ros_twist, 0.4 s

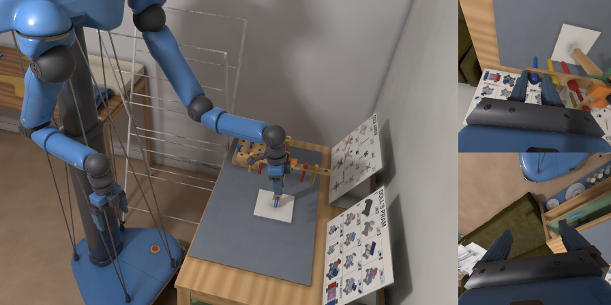R 225 -236 973, 14 -2 -99, 14 99 0, 94. L 682 122 1052, 21 4 -98, -25 97 -1, 30. Base. Camera 927 -877 2004, -32 71 -63, 88 46 7

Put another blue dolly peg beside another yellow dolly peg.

right_twist: {linear: {x: 0.000, y: 0.000, z: 0.000}, angular: {x: 0.00, y: 0.00, z: 0.00}}
right_gripper: {position: 0.094}
left_twist: {linear: {x: -0.040, y: 0.046, z: 0.111}, angular: {x: 0.01, y: -0.05, z: -0.04}}
left_gripper: {position: 0.030}
cmd_vel: {linear: {x: 0.000, y: 0.000}, angular: {z: 0.000}}
